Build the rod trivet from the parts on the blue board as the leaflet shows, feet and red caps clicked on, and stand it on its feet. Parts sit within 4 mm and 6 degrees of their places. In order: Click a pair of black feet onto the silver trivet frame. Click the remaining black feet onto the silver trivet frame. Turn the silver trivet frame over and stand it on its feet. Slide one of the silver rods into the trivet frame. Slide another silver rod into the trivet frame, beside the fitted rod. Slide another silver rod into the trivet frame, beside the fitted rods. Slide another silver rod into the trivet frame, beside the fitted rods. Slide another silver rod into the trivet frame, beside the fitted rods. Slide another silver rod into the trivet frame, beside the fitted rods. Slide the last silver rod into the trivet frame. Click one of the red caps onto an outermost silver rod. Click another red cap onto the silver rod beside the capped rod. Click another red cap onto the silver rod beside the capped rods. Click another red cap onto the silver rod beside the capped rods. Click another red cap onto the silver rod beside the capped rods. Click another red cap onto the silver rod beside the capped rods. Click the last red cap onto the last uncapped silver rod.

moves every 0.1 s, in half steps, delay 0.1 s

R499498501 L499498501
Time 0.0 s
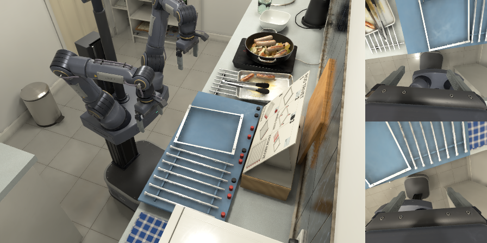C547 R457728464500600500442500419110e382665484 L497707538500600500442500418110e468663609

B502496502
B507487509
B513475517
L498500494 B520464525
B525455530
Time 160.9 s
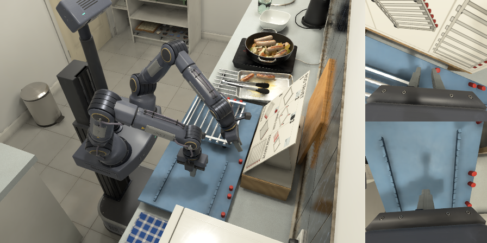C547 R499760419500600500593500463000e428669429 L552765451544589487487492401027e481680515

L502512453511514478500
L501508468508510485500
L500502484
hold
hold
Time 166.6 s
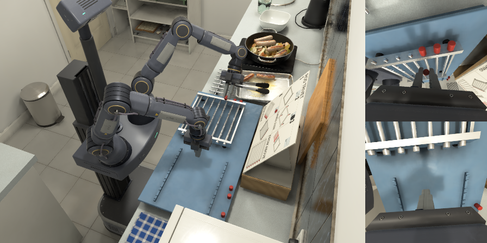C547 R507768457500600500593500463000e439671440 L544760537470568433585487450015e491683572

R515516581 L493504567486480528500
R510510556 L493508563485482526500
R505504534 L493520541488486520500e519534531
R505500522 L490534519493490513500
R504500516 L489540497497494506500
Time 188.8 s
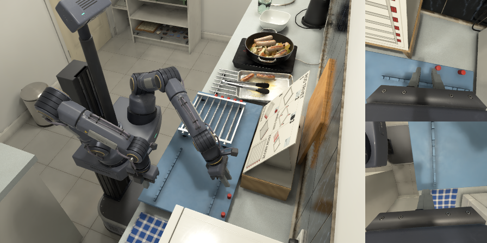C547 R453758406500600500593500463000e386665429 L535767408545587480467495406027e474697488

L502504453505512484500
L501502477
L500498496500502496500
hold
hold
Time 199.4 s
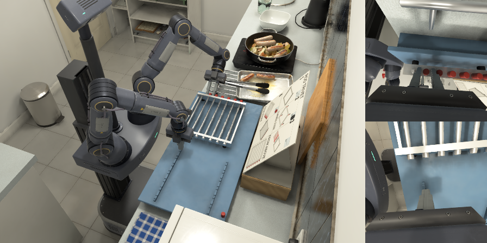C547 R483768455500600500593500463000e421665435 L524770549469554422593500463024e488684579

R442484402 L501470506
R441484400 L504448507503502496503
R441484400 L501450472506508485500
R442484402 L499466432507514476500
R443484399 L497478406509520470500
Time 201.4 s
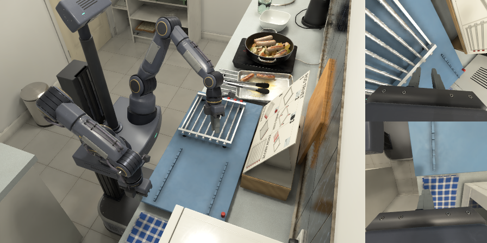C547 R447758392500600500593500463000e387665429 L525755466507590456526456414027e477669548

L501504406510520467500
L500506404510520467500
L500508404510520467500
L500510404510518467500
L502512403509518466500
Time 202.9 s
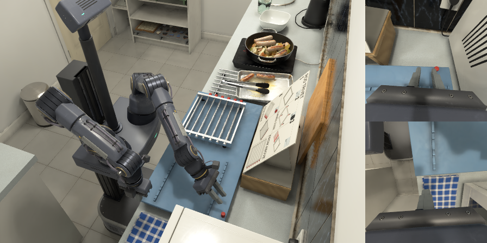C547 R447758392500600500593500463000e387665429 L527766388560570461451494413027e463701480

L501506452504510482500
L502502478
hold
hold
hold
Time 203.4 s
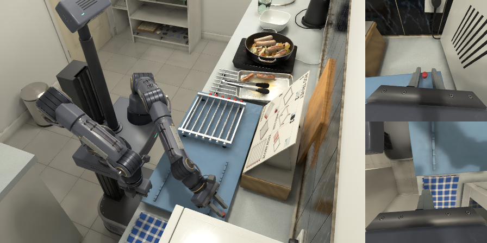C547 R447758392500600500593500463000e387665429 L527767381564566460447500415027e462708476

hold
hold
R500498504 L500498504
L501498506
hold
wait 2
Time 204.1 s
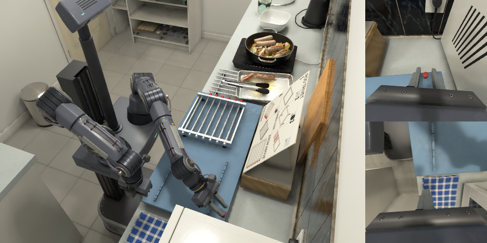C547 R447758392500600500593500463000e387665429 L527767382564566460447500415027e462708476

L499514503
L499530503
L499536503
L497528504
L497516504
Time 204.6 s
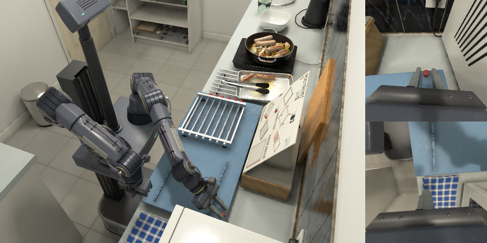C547 R447758392500600500593500463000e387665429 L527773382564566460447500415027e462711475

hold
L499498503
L499498503500500500473
hold
hold
hold
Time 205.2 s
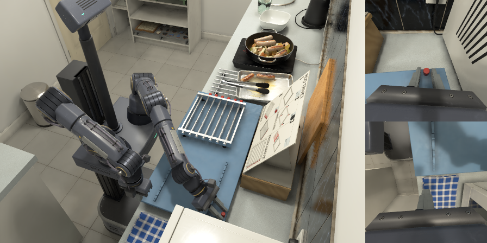C547 R447758392500600500593500463000e387665429 L527775382564566460447500415015e462711475

hold
hold
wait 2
L497466504e509486509
L499440510
L498434542496492509500
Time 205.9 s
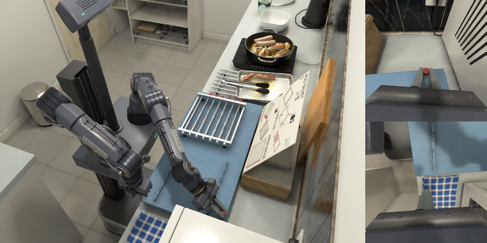C547 R447758392500600500593500463000e387665429 L527768382564566459447500415015e462708477

L497454582493484520500
L497468607492478527500
L495484612493476529500
R499498503 L495492617492476532500
L494492619490476533500
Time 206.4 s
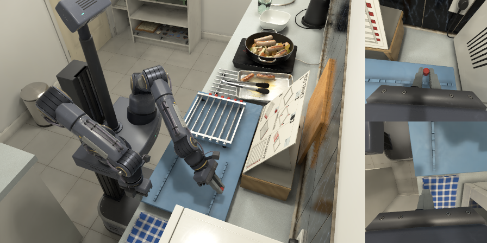C547 R447758392500600500593500463000e387665429 L526761407555576465465483408015e464685494

L495492617491476530500
L494490619492474532500
L493492617492474532500
L492492616490474533500
L494494615489476531500
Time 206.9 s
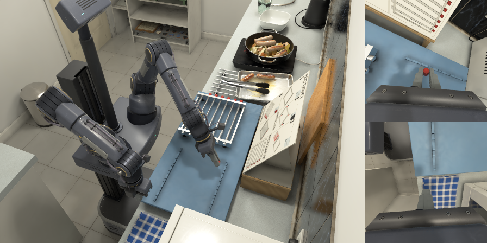C547 R447758392500600500593500463000e387665429 L525759437539586468492469405015e468672517

R501498506 L494494615491476530500
R511498528 L493494617492476532500
R522496557 L494496615492476532500
R533498582 L495496617489476531500
R541500596 L494498615489476531500
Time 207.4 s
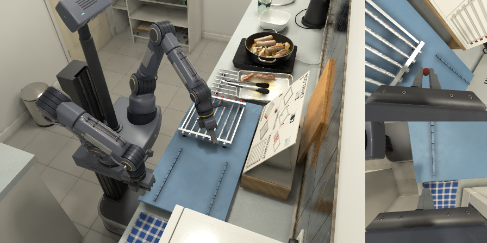C547 R452758402500600500593500463000e387665429 L524758466522592467522462410015e470666542

R545502603 L494498615492476532500
R545504603 L492500611492476532500
R544508601 L494500610491476530500
R542510602 L494500610491476530500
R543512604 L493502613491476530500
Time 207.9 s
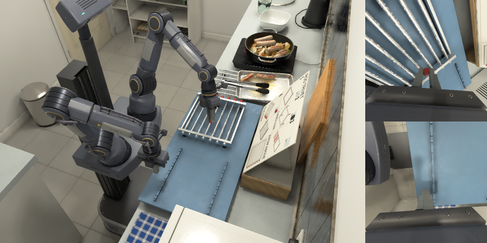C547 R464760429500600500593500463000e395664428 L522758496504592462551465421015e467665561

R544512601 L494504610491476530500
R543516600e571496521 L494504610491476530500
R544518601 L494504610491476530500
R544520601 L493504609491476530500
R544522601 L494504610491476530500
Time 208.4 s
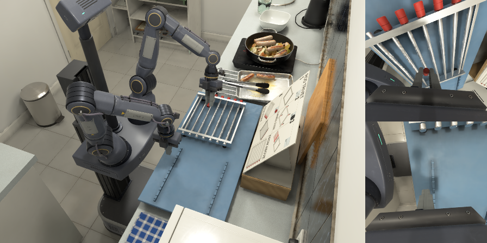C547 R476764455500600499593500463000e413663434 L521759525489588453575476438015e463666569

R542524598 L494504610491476530500
R538524591 L493506609491476530500
R529520571 L494504606491478530500
R521514550 L494506601491478530500
R512508530 L493520575493482524500
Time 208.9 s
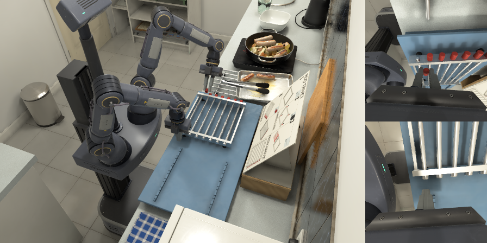C547 R485770476500600500593500463000e430666444 L520761553477578442590494457015e471670572

R506502519 L492536539497488515500
R506498515 L489542508499494507500
R505498513 L491536491
R500500509 L492522490
hold
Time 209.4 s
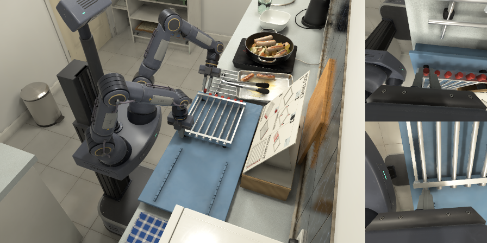C547 R487771480500600500593500463000e433667446 L518770557475575439593500463015e478673573

R498498501
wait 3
L498498496
hold
L496498497
hold
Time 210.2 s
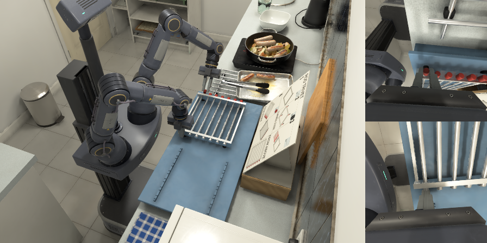C547 R487771481500600500593500463000e433667446 L518770557475576439593500462015e477673573

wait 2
R499498503 L496500493
R500498504 L493500488
L492498486
L491498487
L492498486
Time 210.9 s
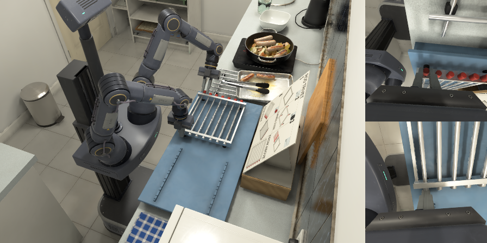C547 R487770481500600500593500463000e433667447 L517770555475576439593500462015e476672572

L493498488
hold
hold
L492498486
R501498502 L489498479
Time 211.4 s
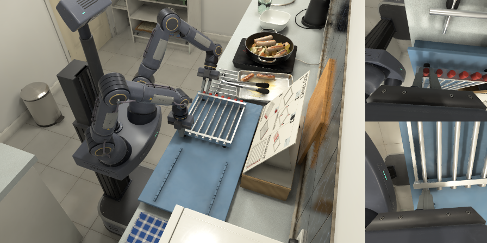C547 R487771481500600499593500463000e433667446 L517770553476576440593500463015e475672572

R502498508 L486498474
R505498513 L486500474
L488500474
R503498514
R501498506 L491498484
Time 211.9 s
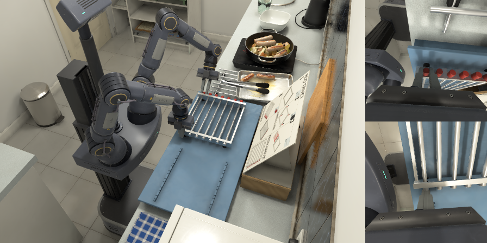C547 R487771480499600498593500462000e433667447 L517770552477578441593500463015e474671572

R497498499 L493498492
R494498494 L497498499
R493498492 L500500504
hold
R498500496
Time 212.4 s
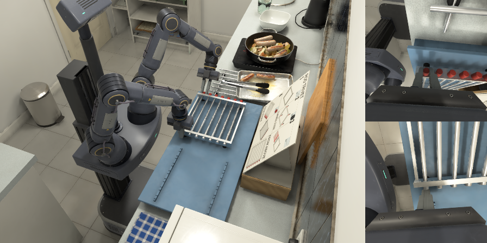C547 R486770479500600500593500463000e432666445 L517770553475576440593500462015e476672572

hold
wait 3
R496498497
hold
R496500497
hold
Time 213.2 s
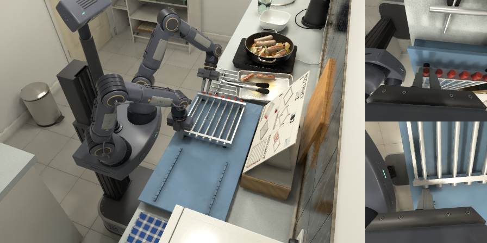C547 R486771479500600500593500463000e432666445 L517770553475576439593500462015e476672572

hold
hold
R489480481 L498498501500500500510
R483458461500500500540 L497498499500500500509
R477434446500500500540
R473416437500500500540
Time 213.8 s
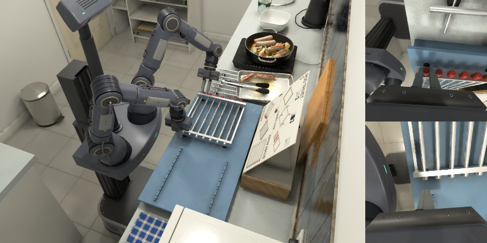C547 R484763472500600500593500463006e424664440 L517770553475576439593500462015e476672572

R469414430500500500540
R468422429500500500540 L498494501
R472440440500500500540 L501476506
R480460459498500501531 L502452512500500500540
R489480479 L503428514500500500540
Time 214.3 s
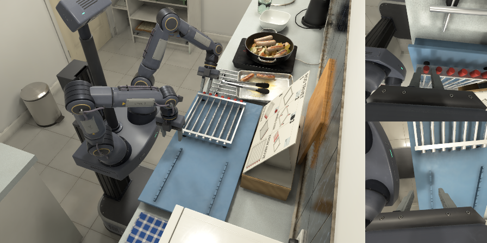C547 R477745456500600500593500463078e406663432 L517765554475575439593500462024e473671573

L503412510500500500540
L500404504500500500540
L498410501500500500540
L497428499500500500527
L496454497
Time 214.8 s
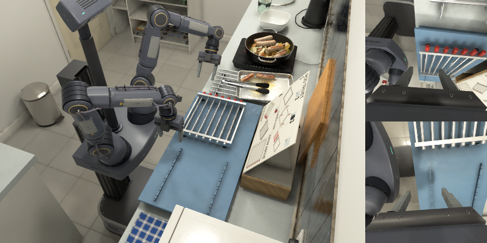C547 R477744456500600500593500463080e405663432 L518743555475576440593500463080e463667573

L497476499
R497498499
hold
hold
hold
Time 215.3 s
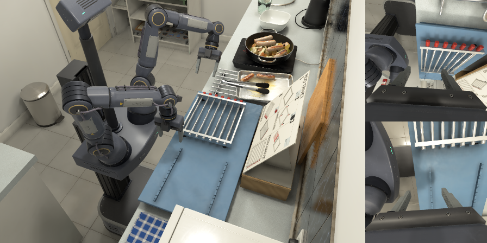C547 R477744456500600500593500463080e405663432 L518740555475576439593501463080e462667573

hold
hold
hold
hold
hold
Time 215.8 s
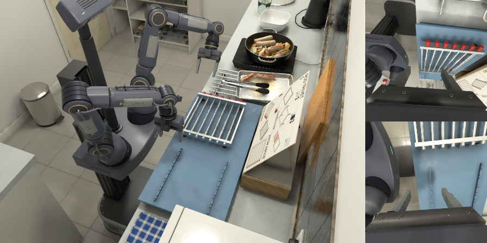C547 R477744456500600500593500463080e405663432 L518740555475576439593500463080e462667573

done
